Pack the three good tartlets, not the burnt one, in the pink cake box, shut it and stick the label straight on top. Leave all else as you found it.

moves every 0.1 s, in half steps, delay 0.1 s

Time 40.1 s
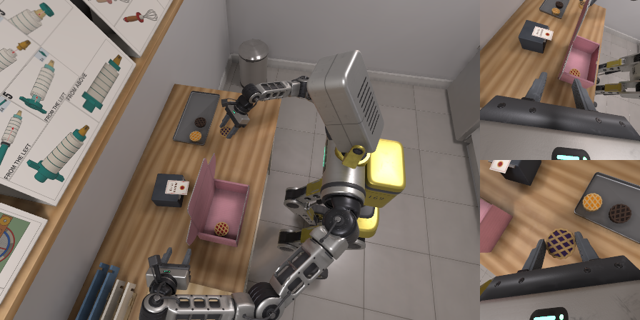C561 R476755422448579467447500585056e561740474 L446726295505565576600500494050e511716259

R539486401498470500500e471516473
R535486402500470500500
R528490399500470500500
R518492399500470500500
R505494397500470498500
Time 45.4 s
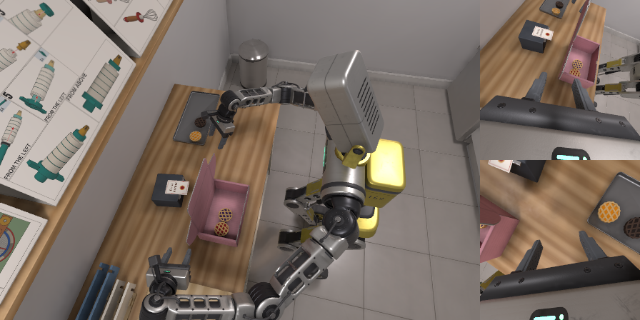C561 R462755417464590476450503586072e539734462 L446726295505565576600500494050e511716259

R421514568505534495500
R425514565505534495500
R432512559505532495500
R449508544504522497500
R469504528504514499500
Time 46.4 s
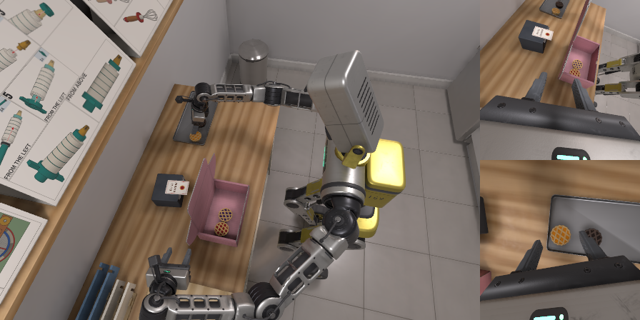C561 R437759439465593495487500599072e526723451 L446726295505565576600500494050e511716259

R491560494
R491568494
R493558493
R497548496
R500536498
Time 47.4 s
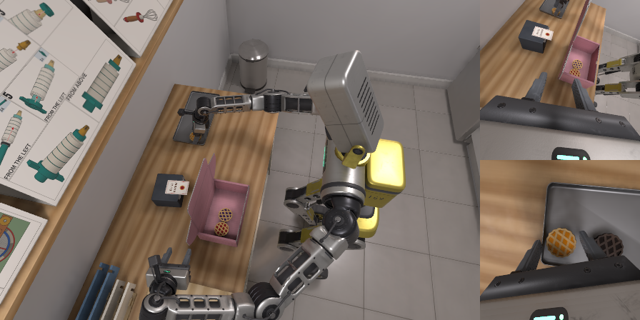C561 R435778438465593495487500599072e526729446 L446726295505565576600500494050e511716259

hold
R500500500500500500497
R500500500
R500500500500500500497
hold
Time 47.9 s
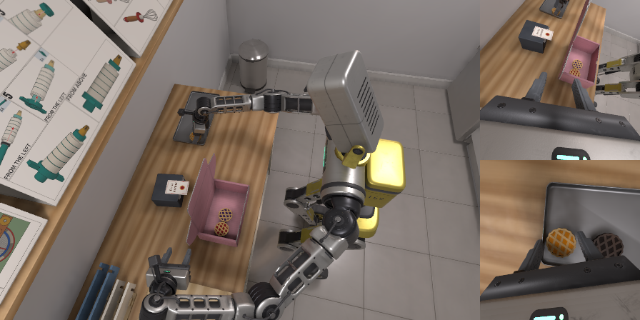C561 R435778438465593495487500599062e526729446 L446726295505565576600500494050e511716259

R500500500500500500497
hold
R500500500500500500497
hold
hold
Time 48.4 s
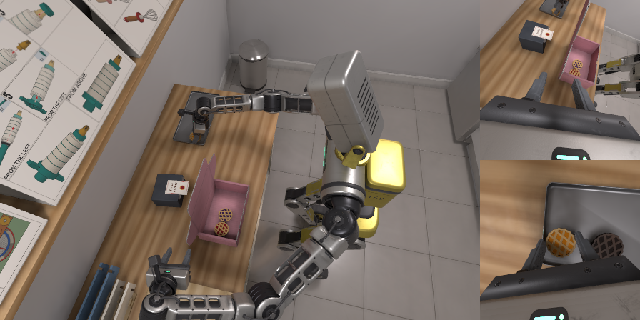C561 R435778438465593496487500599057e526729446 L446726295505565576600500494050e511716259

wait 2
R502466498
R505432495500496500500
R523430480500488500500
R544448463500480500500e522512531
R563466448500472500500
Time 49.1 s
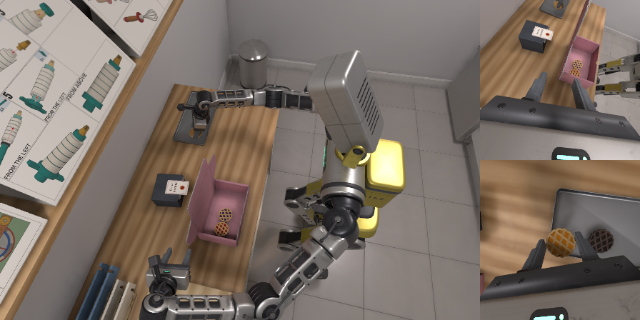C561 R440764433465593493479500598057e529728452 L446726295505564576600500494050e511716259

R576474437500466498500
R581478432500464498500
R581480432498462498500
R581480432498462498500
R581478432500462498500
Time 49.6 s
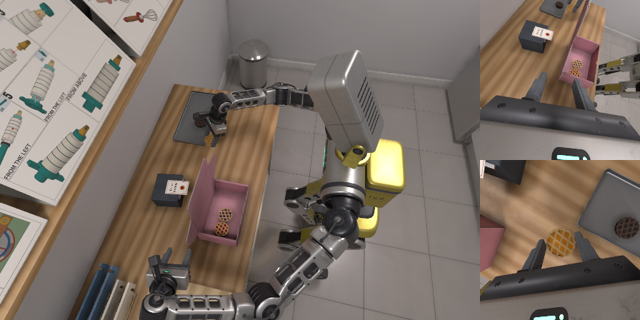C561 R462757415469593481447500585057e536733459 L446726295505564576600500494050e511716259

R583478432500462498500
R581480432500462498500e506514497
R572482428500462498500
R560484420498464498500
R545486412498464498500
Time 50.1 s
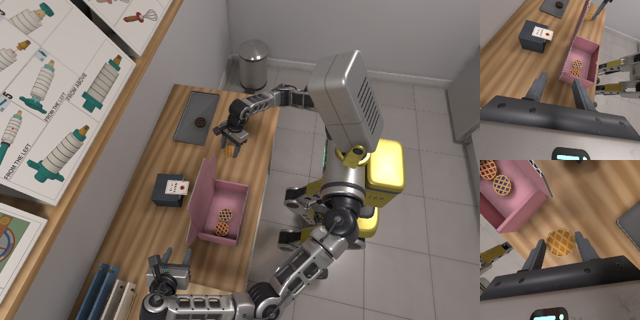C561 R481752398477593473423499564057e538735459 L446726295505565576600500494050e511716259

R527490403500462498500
R505494397500464500500
R489498396500468500500
R482500402500470500500
R479502408498472500500
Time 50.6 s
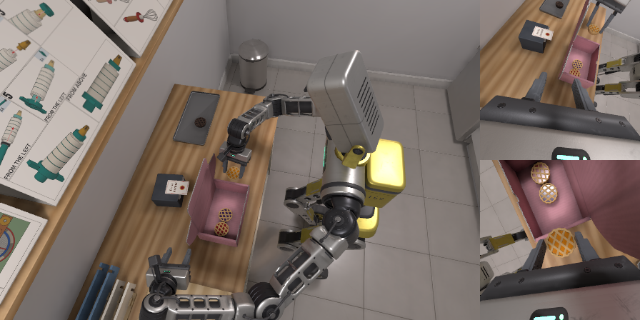C561 R483751368489594467405500532057e525732440 L446726295505565576600500494050e511716259

R483502432498480500500
R490500457500488500500
R494500481
hold
R500500500498500500500
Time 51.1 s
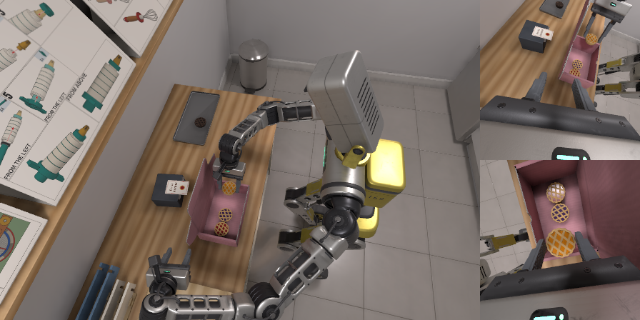C561 R481751357493594466402500522057e521729431 L446726295505565576600500494050e511716259

hold
R498506500
R490536492e506520491
R485568484e511534484
R490580488
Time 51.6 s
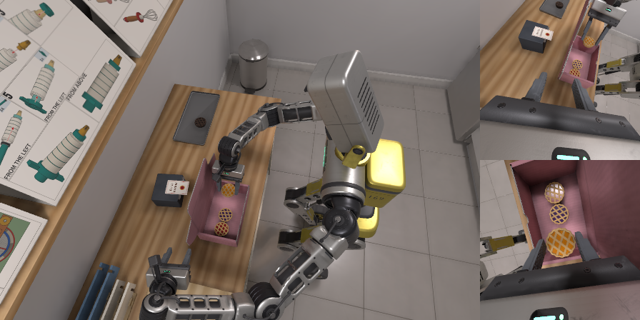C561 R479759355493593465402501522057e522733429 L446726295505565576600500494050e511716259

R497576494
R500566500
R500554502
R500542502
R500532500500500500515
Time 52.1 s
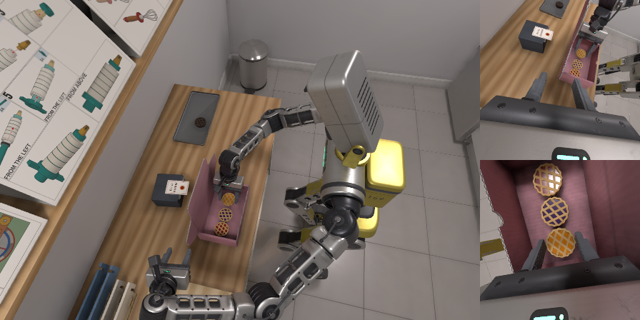C561 R478776355493593465402501522057e526740429 L446726295505565576600500494050e511716259

R500518500
hold
hold
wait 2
R504454501
R506408501
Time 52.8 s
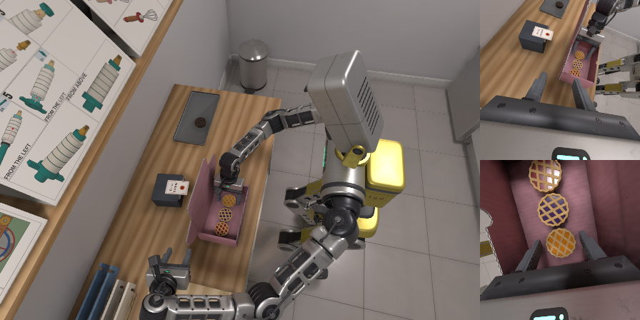C561 R479777355493593465402501522072e526741429 L446726295505565576600500494050e511716259

R508394501498502502500
R508396497496504503486e483466495
R502400489491512506500
R496408480485522509485
R492416479483526509500
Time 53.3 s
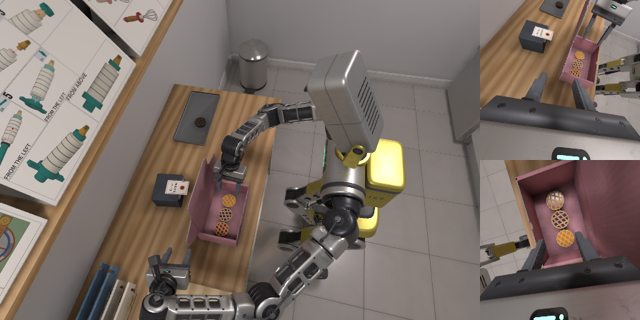C561 R480748353486591461404498529046e522732430 L446726295505564576600500494050e511716259

R492422477481528510486
R492426477480528512500
R492424477480528512487
R492424477480528512500
R490424477480528512482e492484479
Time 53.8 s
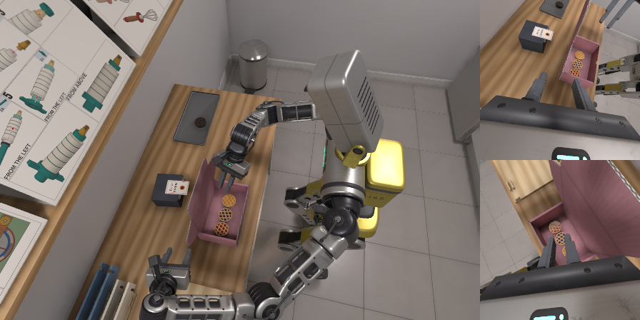C561 R478726347465580452416497554018e519726428 L446726295505565576600500494050e511716259

R484426479482528512500
R475426476482528512500
R452430472483530509500
R431438470487530508500
R419452470493524507500
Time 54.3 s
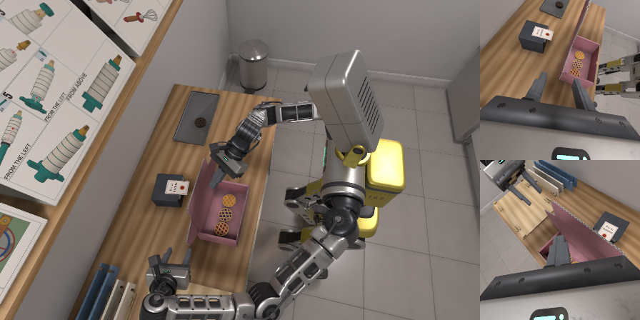C561 R469706340444568452435500576000e516718420 L446726295505565576600500494050e511716259

R420466472497520505500e494438467
R437480481499514504500e495438483
R460488491498508502500e497458494
R479494498e499482496
Re500492500
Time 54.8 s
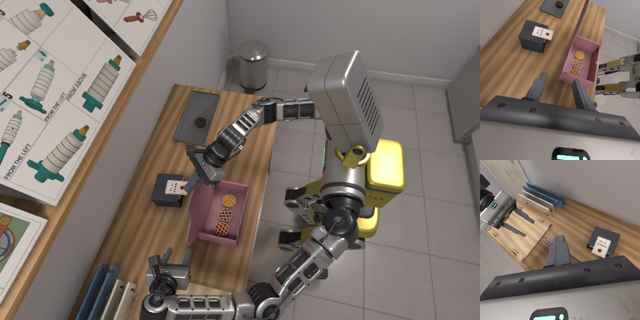C561 R452699335436565458446501584000e514702412 L446726295505565576600500494050e511716259

hold
hold
R479518494 L506518521500514500494
R459538487 L510536543500526500500e489502516
R466554492 L507544548500522500494
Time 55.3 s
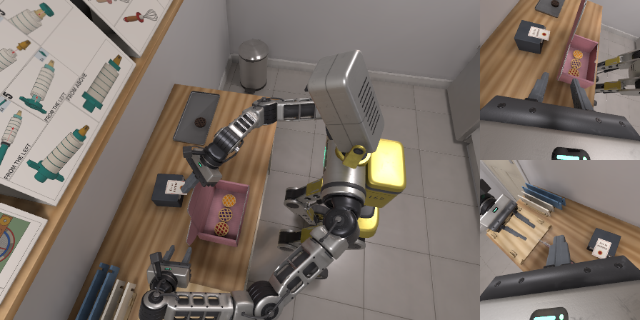C561 R449701334436564458446500584000e515702412 L447729299510565576599500487044e510717260

R487554498 L508538543500512502500
R498534500 L512534543500506500494
R500512500 L509532537
L504520522
R500500500
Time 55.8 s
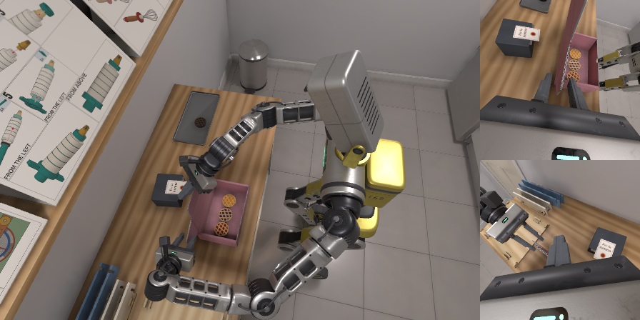C561 R446711333436564458446500584000e515708411 L449739310517565574598500478032e509721262

L500500500
L500500500502500500494
hold
L500500500500500500494
hold
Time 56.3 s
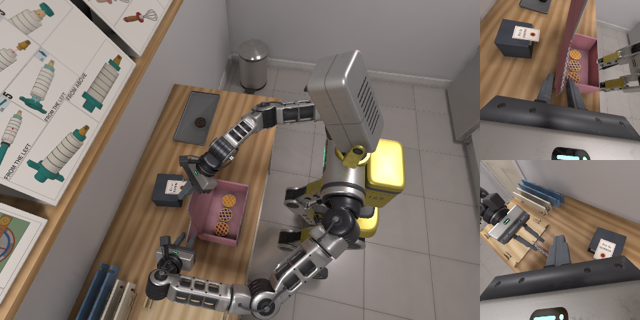C561 R446711333436564458446500584000e515708411 L449739310517564575598500478020e510722262

L500500500500500500494
hold
L500500500500500500495
hold
L500500500500500500497
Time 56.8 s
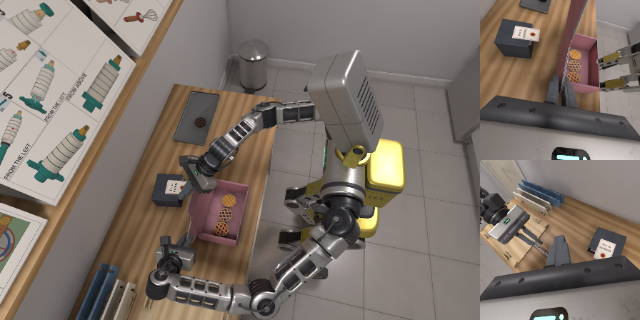C561 R446711333436564458446500584000e515708411 L449739310517564575598500478008e510722262

hold
L500500500500500500497
hold
hold
R528504495 L500500500500500502504
R551510489
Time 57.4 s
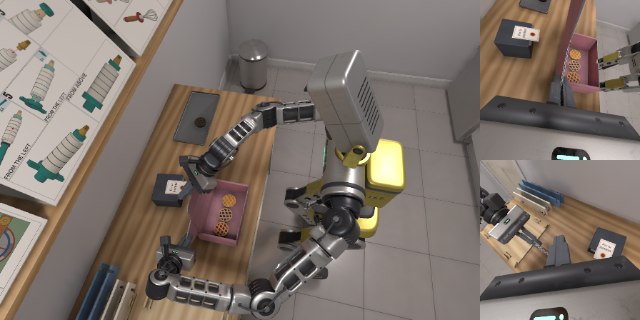C561 R446711333436564458446500584000e515708411 L450739310517564575598500478002e510722262

R543530490 L500500500500498500500
R523554494
R516570497
R510582498
R502580500
